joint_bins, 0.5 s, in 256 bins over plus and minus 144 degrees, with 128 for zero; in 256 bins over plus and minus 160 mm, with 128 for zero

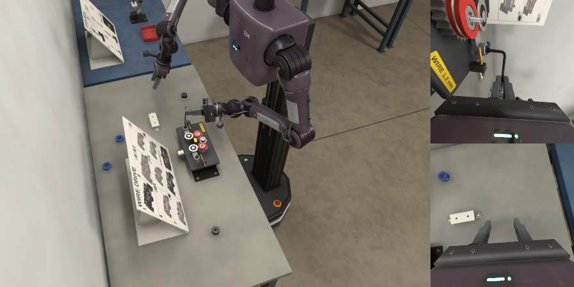R joints 92 87 -123 126 -44 -36 -50, 402 -354 120, 43 -11 -90, -25 -97 0, 51. L joints -6 21 -79 102 52 2 -83, 342 -89 126, 88 -46 -9, 9 -4 100, 5. Torso joints 889. Base. Camera 731 930 1224, -29 -56 -77, -89 46 0

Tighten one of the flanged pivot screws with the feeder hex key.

128 128 128 128 128 128 128 117 128 128 127 130 129 127 127 0 128 128 128 128
